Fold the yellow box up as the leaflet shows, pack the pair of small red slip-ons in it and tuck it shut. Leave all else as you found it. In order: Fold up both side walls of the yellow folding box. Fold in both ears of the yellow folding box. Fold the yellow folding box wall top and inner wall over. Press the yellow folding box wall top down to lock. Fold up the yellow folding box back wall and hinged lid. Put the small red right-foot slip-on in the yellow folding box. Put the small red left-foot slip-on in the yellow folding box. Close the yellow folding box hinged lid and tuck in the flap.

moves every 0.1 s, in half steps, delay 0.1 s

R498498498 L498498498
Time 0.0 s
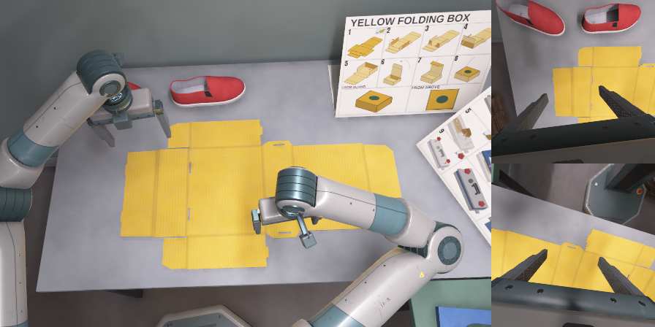C568 R518741306500600500401500484128e590712287 L429721357500600500599500516128e369689307

R498494498 L498494498
R498482498e500486500 L498482498e504486502
R500466498e500470500 L500466496e504468500
R500448496e498456502 L500448496e504454500
R498438496e496448504 L498438496e506444500
R498434498e496444504 L498434498e506442500
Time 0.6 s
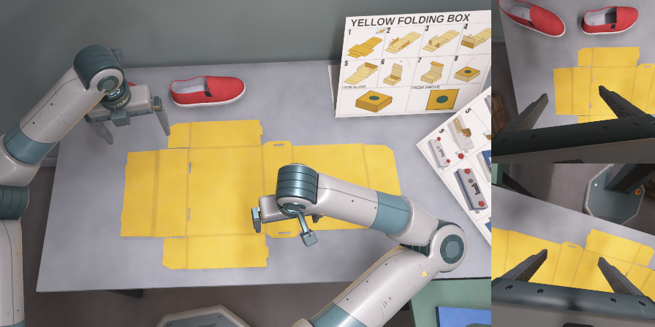C568 R518737306500600500401500484128e590707287 L429717357500600500599500516128e369684307

R498436498e498444504 L498438498e506442500
R498444498e498450502 L498446496e504450500
R498450498e498456502 L498452496e504454502
R498450498e500454500 L498450496e502454502
R498446498e500448500 L498444498e504448502
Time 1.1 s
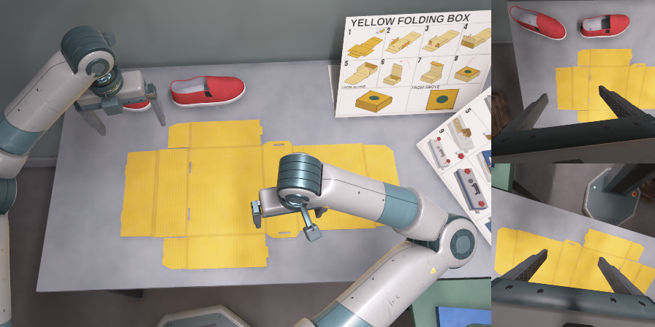C568 R518725306500600500401500484128e590696288 L429704357500600500599500516128e370673307

R498440496e500444500 L498440498e504444502
R498446496e500446498 L500446496e502446502
R498458496e502454496 L500460496e500456502
R498476498 L498478496
L498490498
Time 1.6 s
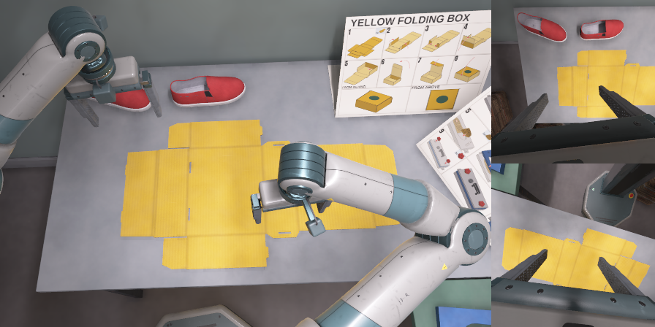C568 R517714306500600500401500484128e590685287 L429693357500600500599500516128e369662307

hold
hold
hold
hold
B501500497
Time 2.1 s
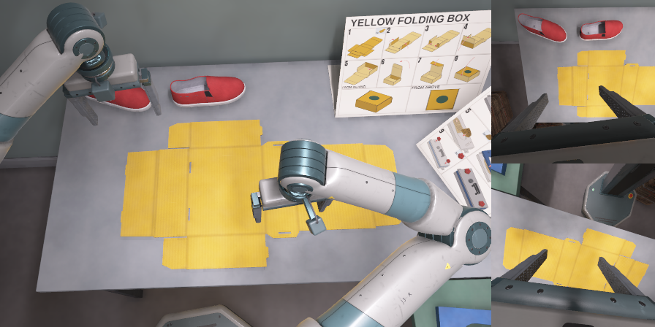C568 R518713306500600500401500484128e590683287 L429693357500600500599500516128e369660308

B503500487
R500498498 B507501473
B511502458
B514502446
B517501435
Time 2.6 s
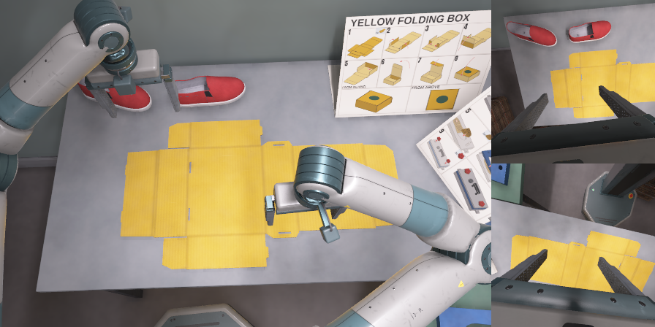C568 R524713304500600500400500490128e596683280 L439692360500600500600500510128e376660315

B519501428
B520501423
B520502421
B520502423
B519502427
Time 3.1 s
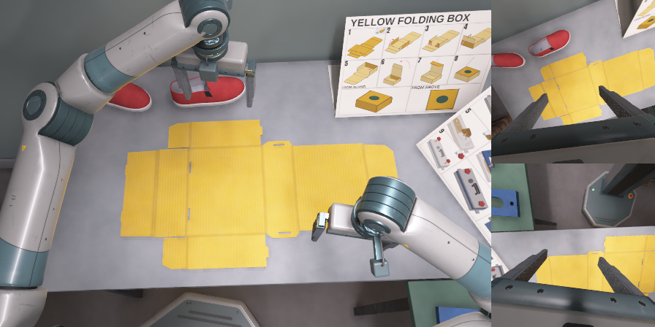C568 R550713289500600500402500519128e610683249 L484693367500600500598500481128e407660339

B517501435
B514501445
B511501458
B507501472
B503500487
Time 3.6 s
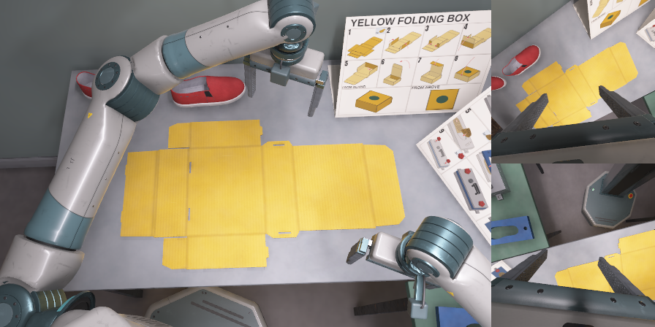C568 R565713274499600500407499538128e616683221 L516692363499600500593501462128e437660352

hold
hold
hold
hold
R459522520498520498470e494486536 L485524515502514500486e480498507
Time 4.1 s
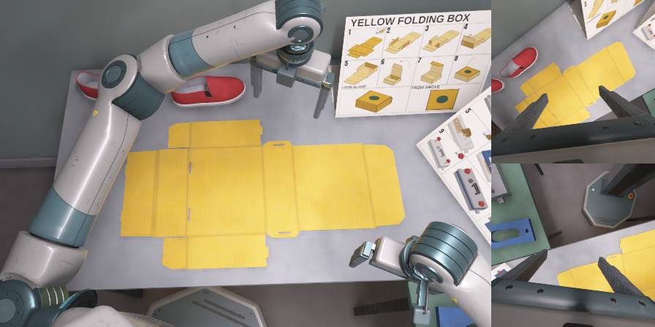C568 R565713273500600500408500539128e617683218 L517692363500600500592500461128e441660353

R420544540496538496460e490466579 L467548530504528502472e459498516
R385562556494554494460e482446617 L454570544504540502500e439494521
R375566560494558494460e470448634 L448576549504542502485e441496521
R372568550496560496474e459470642 L452578546504544502500e445494517
R372568538496560496479e447498649 L454576544504544504486e451504514
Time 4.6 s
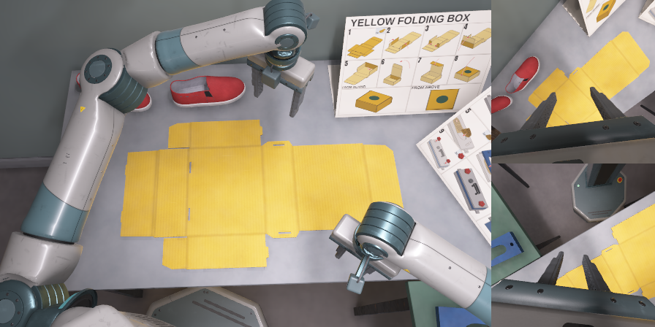C568 R548723282502600496423504564044e614676234 L511704370499600503582503442085e432659356

R367568524496560496500e437516651 L456574544504544504500e453518514
R362568513496560496489 L454574546504542504486
R358566499496558498500 L454576546504542502500
R355562487496556498493 L452578546504544502486
R357560477496552498500 L454576546506544502500
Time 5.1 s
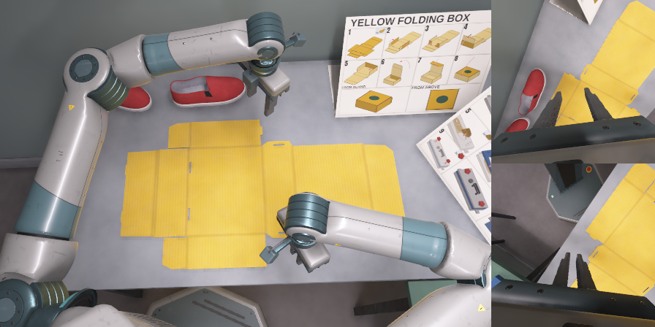C568 R521738286503600491457509590008e601677266 L502720380497600506559507420044e422663360

R356560471496552498492 L454576544506544504486
R358560465496552498500e377544614 L456576546506542504500
R366556466496548498500e383546598 L456576546504542504485
R405538475498534498500 L456576546504544502500
L456574544504544502486
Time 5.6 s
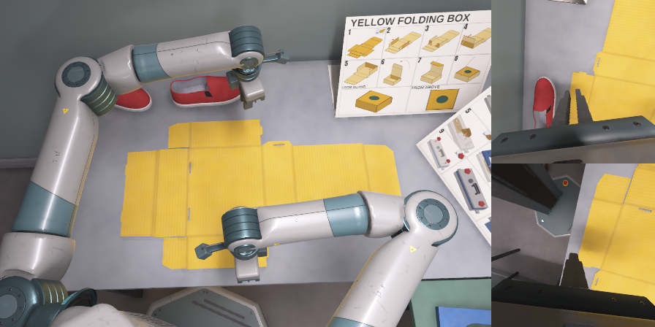C568 R492750281502599487493514599000e577686293 L493737390498599510531510405014e413673362

L458574544506542502500
R498500496500502502500 L464568540506538502500
L473550529504528502500
L485528517504516502500
hold
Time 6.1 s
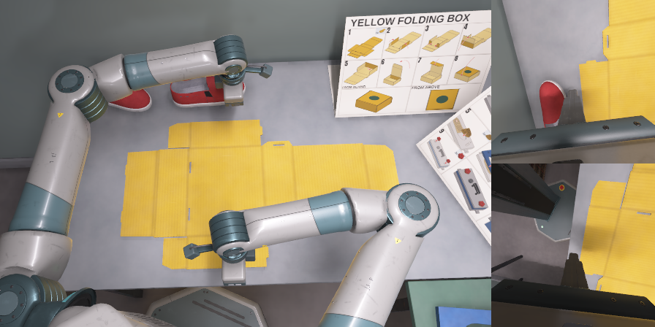C568 R488752280501599486498514599000e571689297 L485751399500599513504513401000e405681363

L498500500502502500500
hold
hold
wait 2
L500496496
R500498496 L502494494
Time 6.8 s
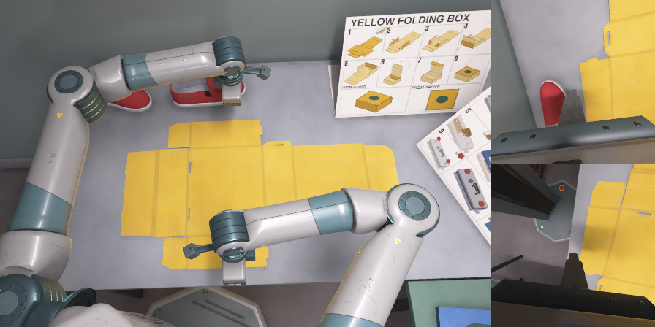C568 R488752280501599486498514599000e571689297 L485752400500599514502514401000e404682363

hold
hold
hold
hold
R498530502 L494530494
R496560504 L490560492e500530500
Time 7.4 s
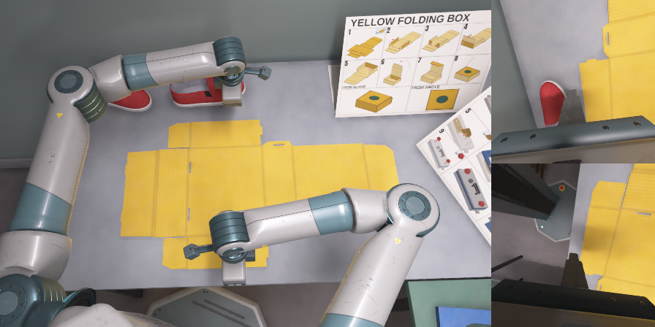C568 R488752280501599486498514599000e571689297 L485751399500599514502514401000e404682363

R496580504 L490582490e498542498
R498576502 L496576494e504538498
R500560500 L500560496
R500546498 L500544498
R500530498 L500532498
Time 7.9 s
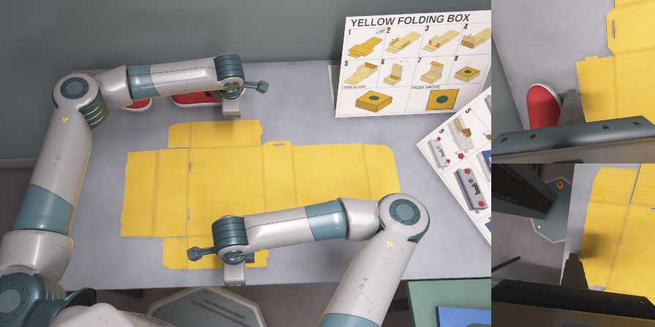C568 R487766281501599486498514599000e571700295 L484766398500599514502514401000e403688363

R500518498 L500526498
R500508498 L500516498
hold
hold
L500504490
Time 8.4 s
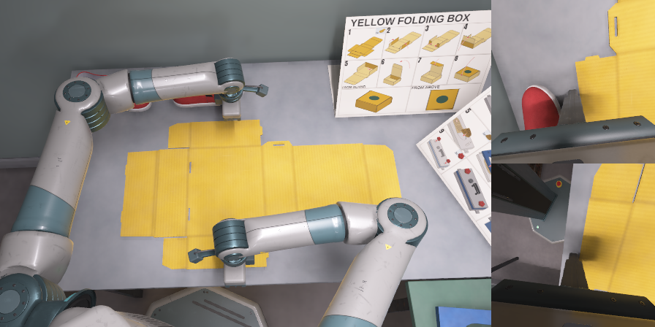C568 R487769281501599487498513599000e571703294 L484769398500599514502514401000e404691362

L499500482
L501500474
R500500498 L501498470
R500496500 L501494476
R500488500 L499486486
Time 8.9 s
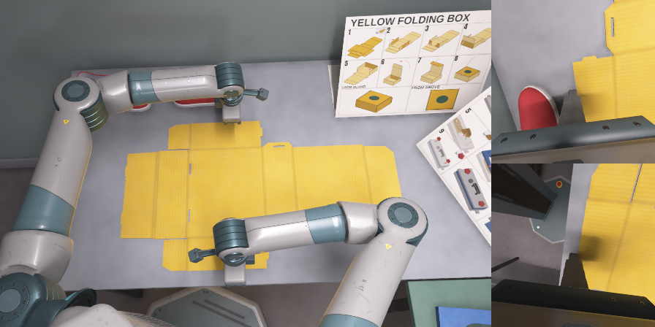C568 R487769281500599486498514599000e571703294 L484769396500599515502515401000e403691363

R500478502 L502476490
R498468504502500500500 L502466490498500500500
R498460510506500500500 L501458486494500500500
R499454516510500500500 L501452480490500500500
R499448526516500501500 L503448470482500499500
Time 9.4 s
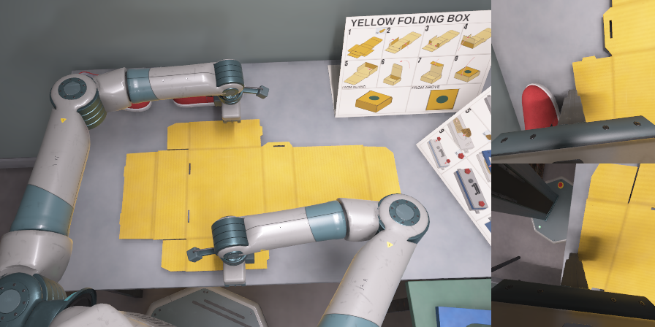C568 R487764280501599486497514599000e571700295 L484764395500599514503514401000e402689363

R498446534522500501500 L502448460478500499500
R498446544522500501500 L504448452478500499500
R496450552520500501500 L503452444480502499500e506480502
R497460566520500501500 L503462432480502499500e504484502
R496472580522500501500 L504474420480502499500
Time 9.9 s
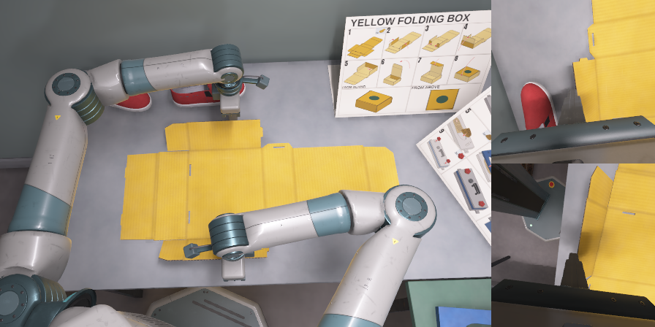C568 R487754287500600497497503600000e570691297 L484753388500600503503503400000e402684363

R496490592526502501500e502478500 L504492408474500499500
R497506598528500501500e506494498 L503510404470500499500
R496516594530500503500 L504518406468500500500
R496524584532500502500 L502524408470500499500
R497536572530500501500 L502536418470500499500
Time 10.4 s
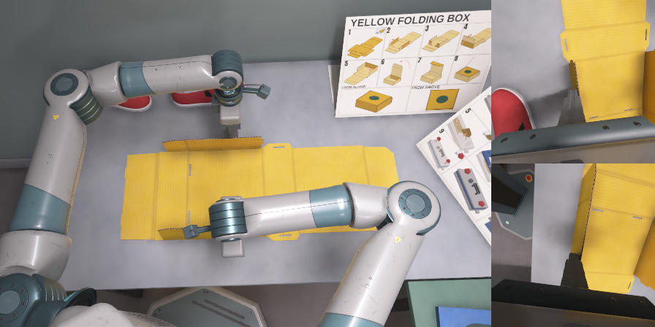C568 R486753305500599515497485599000e571687297 L485752370501599485503485401000e401685363

R497542562528500501500 L501544430472500499500
R498544550524500501500 L502544448476500499500
R498540536522500501500 L500540462480500499500
R499534524 L501534472
R499536522 L501538474490502500500
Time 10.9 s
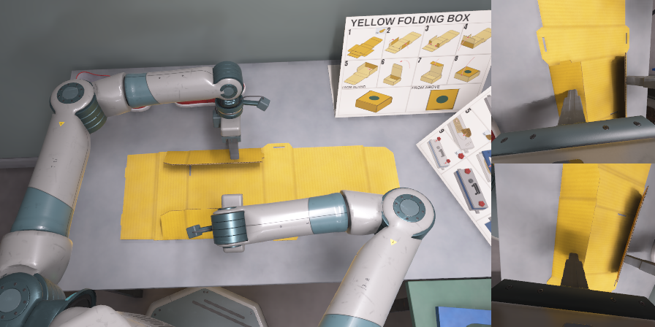C568 R486759315499595532497468595000e571693297 L485759359502595469503469405000e401693362

R499538522502500500500 L501538476
R499538520 L501540476
R501536518 L501540478
L501536480
R501532514 L499536482
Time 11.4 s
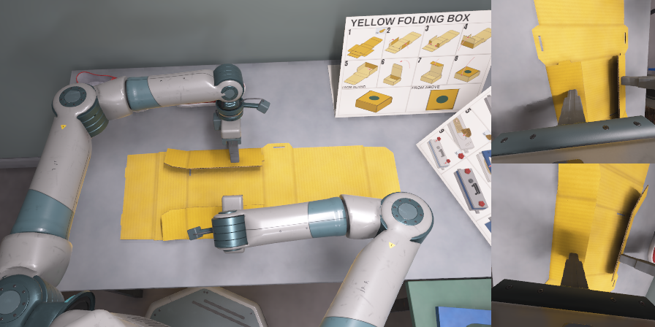C568 R486762317499594535497465594000e571696296 L485761358501594467503467406000e402695362

R501536516
R499538516 L499540480
R501538516 L499542480
hold
hold
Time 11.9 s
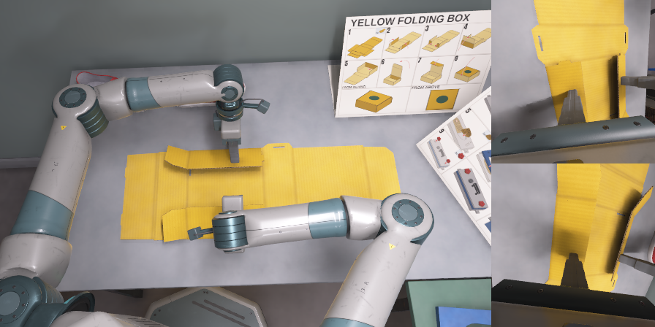C568 R486762317499594535497465594000e571696296 L485761358502594467503467406000e402695362

hold
hold
R500526510
hold
hold
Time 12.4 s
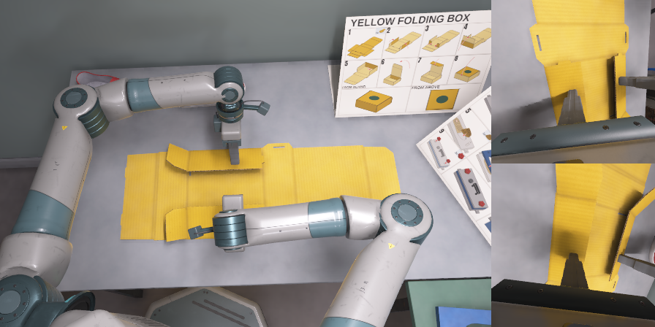C568 R486763318499594535497465594000e571697296 L485763357501594466503466406000e402696362

hold
R500524508 L499532488
L499534486
R500522508
hold
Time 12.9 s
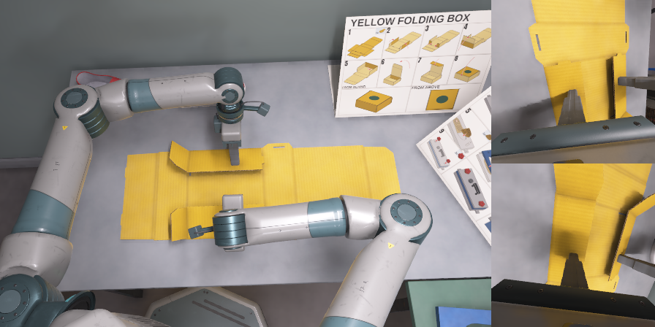C568 R486764318499594534497465594000e571697296 L485763357501594466503466406000e402697362

hold
hold
hold
hold
hold
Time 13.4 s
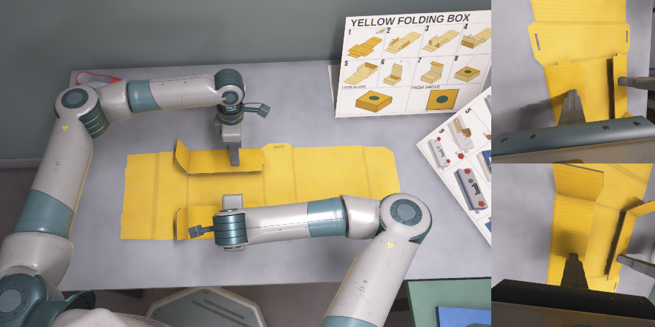C568 R486764318499594534497466594000e571697296 L485764356501594466503466406000e402697362

hold
hold
hold
L500522492
hold
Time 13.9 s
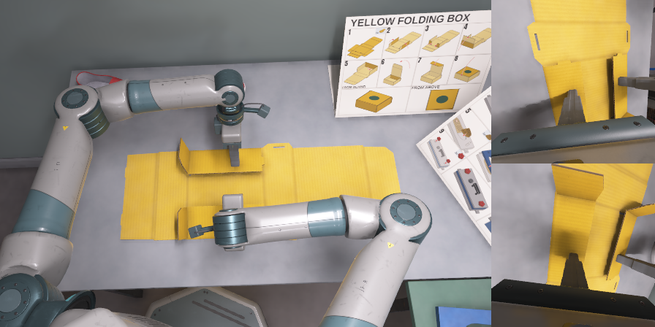C568 R486765318499594534497466594000e571698296 L485765356501594466503466406000e401697362

hold
hold
hold
hold
hold
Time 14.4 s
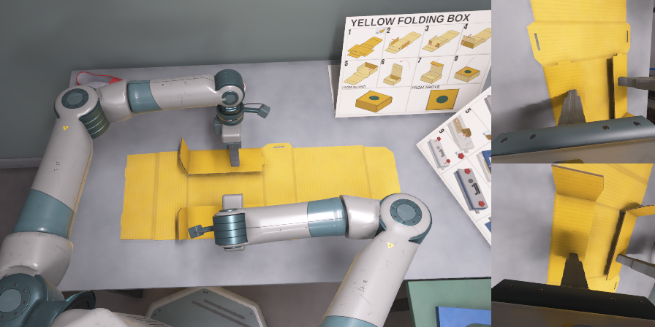C568 R486765318499594534497466594000e571698296 L485765356501594466503466406000e401697362

hold
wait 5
R500512504 L500516494500500500500
R500488494494500500500 L498492502506500500500
R501462484488502499500 L499464514512500501500e496468504
R500442468480502499500 L497442530520500501500e496450506
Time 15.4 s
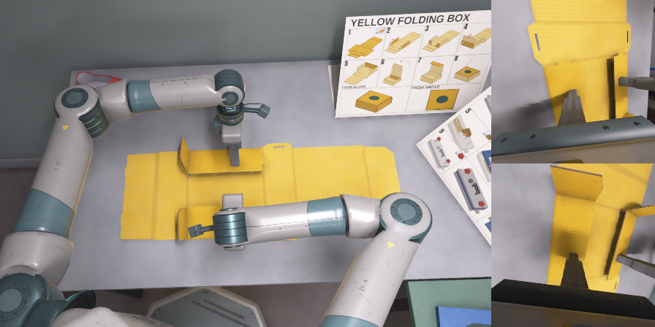C568 R486764318499595533497467595000e571697296 L485764357501595468503468405000e401697362

R500432452476502499500 L498428544526500501500e500436508
R501436438472500499500e504446504 L496434552528500501500
R501446432472500499500 L497446560528500501500
R501454434472500499500 L499454560528500501500
R501460438474500499500 L499460558526500501500
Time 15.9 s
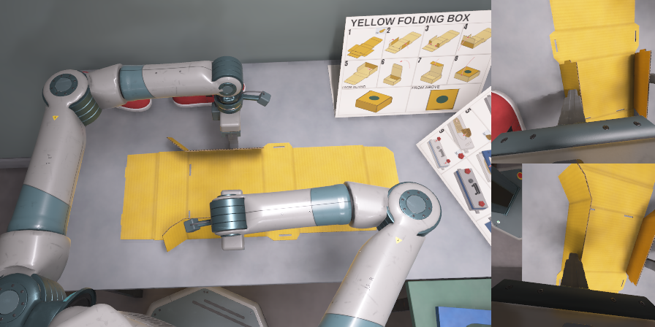C568 R486752309500599517497483598000e571687297 L485752366501599483503483401000e400685363

R500452452476500499500 L498452544524500501500
R492442464480498499500 L491442530520502503500
R455452478486488499500 L463450514515510511500
R413468484494476498518 L426466504509520520514
R377486488498466498500 L398484499505526526500
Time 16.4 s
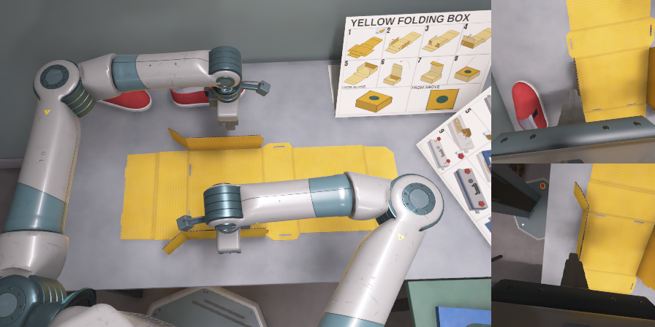C568 R483742300500600501494499600000e569679299 L482741375497600500500500400000e400677363

R363492488500464498522 L386488499505528530528
R359494489502462500500 L386490497506528532500
R363494488502462500535e360490545 L388488497506530532514e458464494
R365492488502462502500 L390488497504530532500e459442490
R371492488502466502500 L390486499504530532528e459434488
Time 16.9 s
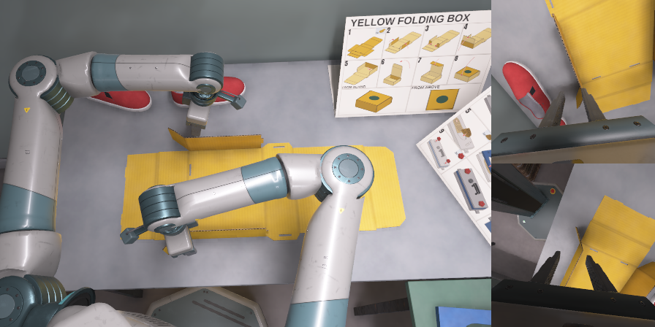C568 R458740299501600501470499596065e540677312 L461740375479598506481502402042e390672363

R407494490502476502500 L392486497504528532500e463432486
R452496494 L400486499503526530500e467448488
L428490497503518522500e478468491
L462494498
L486496497500504506500
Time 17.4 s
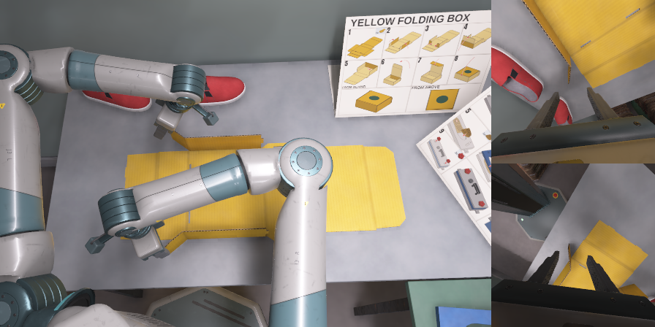C568 R440739297501600502455499590070e522676316 L439737376462591515462499408070e382659360

L496498498
hold
hold
hold
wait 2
R509528488500490500500 L508526508500510500500
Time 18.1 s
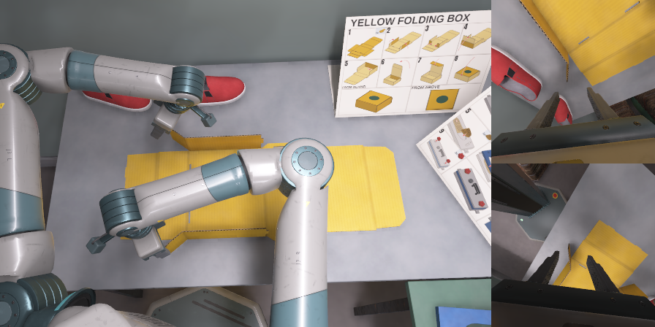C568 R440739297500600502456498590070e522676316 L437737376460590516460498408070e381659360

R515556479500480500500 L515554515500518500500
R517580479 L515578515500518500500
R511580487500490500460 L510578508500510500460
R504562494500496500460 L502562502502504500460
R500540496500498500460 L500540498502500498460
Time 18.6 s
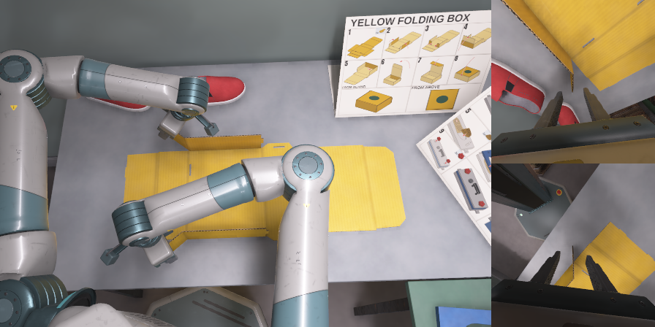C568 R442750295500600502448498585065e524683316 L439748378461590519453498412053e383665361

R498520500500500500467 L498520494502500498470
R496508504500500500500 L498506490
R496502504 L496502492
R494502506500504500500 L494502490500496500500
R491502512502520502500 L491502484498482502500e508500502
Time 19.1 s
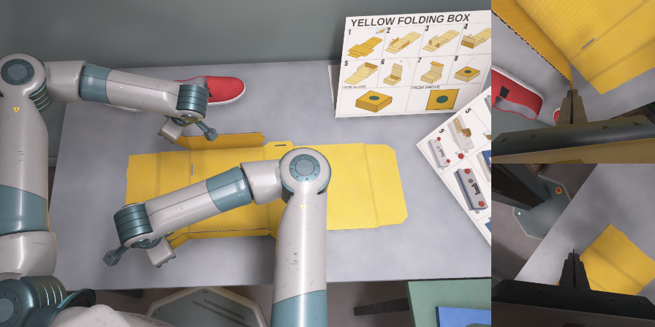C568 R442755296501600502447498585002e523686316 L439753377462590519453499412002e383668361

R489502519504540504500 L489502477496460502500e510500502
R487500531506572506500 L488500463494428504500
R488500543508598508500 L490500448492400504500
R495498554506622508500 L499498438494378506500
R505498558506632510500 L509498432494366508500e500524502
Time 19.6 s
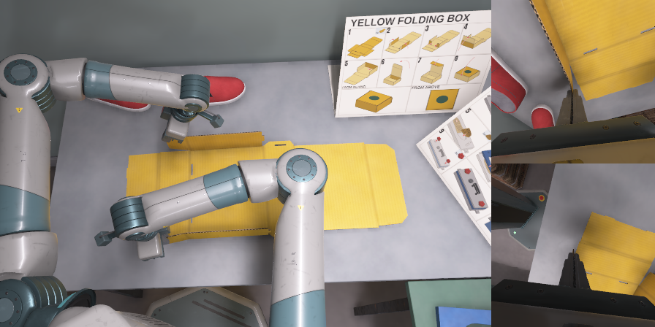C568 R440755300501600504479496598002e521687316 L437753372457590503485496401002e384669362

R517496559504638510500 L523498433498362508500e492520500
R529498555502638510500 L535498436500360508500e478514497
R540498548500640510500 L547500444502360508500e468516496
R548500540498640508500 L556502453504358506500e454514492
R555502527498642508500 L564502467504358506500e443512489
